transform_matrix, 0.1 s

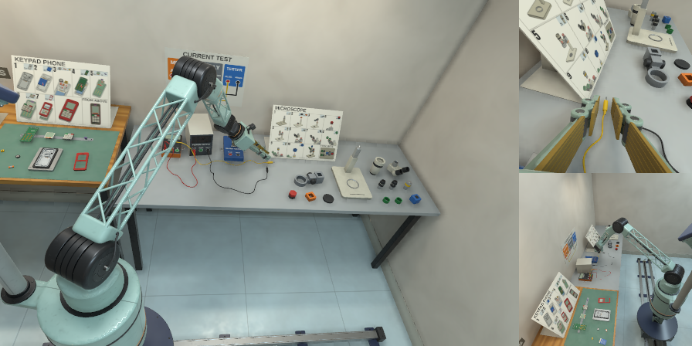R 955 -491 788, 27 -70 -66, -94 -35 0, 26. Base. Camera -419 -396 1940, 73 -5 -69, 10 -98 17
matrix: 0.232 -0.936 0.266 0.955 -0.618 -0.353 -0.703 -0.491 0.751 -0.001 -0.660 0.788; gripper: 0.026
base: 0.000 0.000 0.000

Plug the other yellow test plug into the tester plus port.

matrix: 0.230 -0.936 0.268 0.956 -0.616 -0.353 -0.704 -0.494 0.753 -0.003 -0.658 0.782
